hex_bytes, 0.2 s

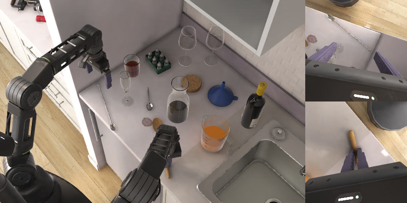R 49 1514 681, 2 100 0, -98 2 -18, 11. L -236 1342 1006, 0 100 0, -73 0 69, 110. Camera 1527, 0 84 55, 100 1 0

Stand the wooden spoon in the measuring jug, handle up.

80E7957708498247ACFFF801801800800800800000
